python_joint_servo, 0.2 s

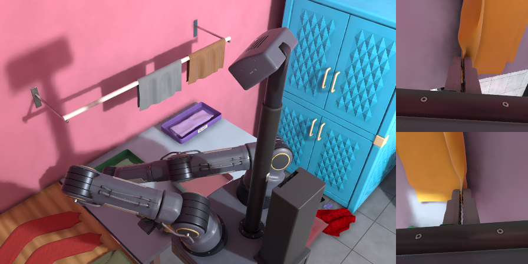R joints -57 108 -58 36 -146 -77 37, 481 149 33, 1 -38 -93, 0 93 -38, 3. L joints 35 58 17 131 -120 15 96, 293 148 33, 0 -38 -93, 0 -93 38, 3. Torso joints 591. Base. Camera -489 720 1351, 55 -53 -65, -69 -73 2
right.servo_j([-0.998, 1.894, -1.004, 0.633, -2.551, -1.341, 0.644])
right.gripper.move(0.003)
left.servo_j([0.606, 1.021, 0.297, 2.282, -2.096, 0.254, 1.667])
left.gripper.move(0.003)
torso.move(0.591)
base.move(0.000, 0.000, 0.000)

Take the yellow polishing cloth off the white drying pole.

right.servo_j([-0.948, 1.946, -1.023, 0.486, -2.566, -1.416, 0.704])
right.gripper.move(0.005)
left.servo_j([0.631, 1.026, 0.257, 2.256, -2.101, 0.193, 1.621])
left.gripper.move(0.004)
